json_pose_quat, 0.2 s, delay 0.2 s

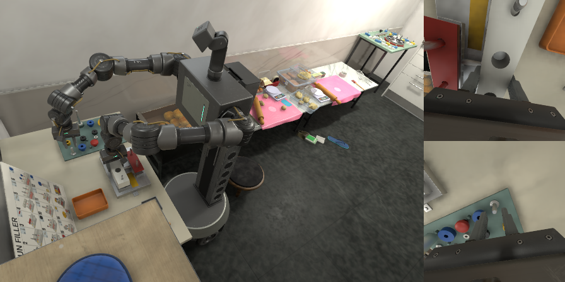R 661 -246 78, 0 0 -100, 99 -17 0, 30. L 510 -37 67, 0 -1 -100, 100 1 0, 52. Base. Camera 684 779 1118, -48 -52 -71, -83 53 17
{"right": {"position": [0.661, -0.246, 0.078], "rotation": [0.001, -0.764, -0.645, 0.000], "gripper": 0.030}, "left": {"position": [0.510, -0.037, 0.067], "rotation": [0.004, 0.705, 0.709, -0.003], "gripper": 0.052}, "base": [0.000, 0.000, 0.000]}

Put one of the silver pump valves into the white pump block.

{"right": {"position": [0.661, -0.245, 0.058], "rotation": [0.000, -0.764, -0.645, -0.001]}, "left": {"position": [0.511, -0.036, 0.068], "rotation": [0.000, 0.706, 0.709, 0.000], "gripper": 0.042}}
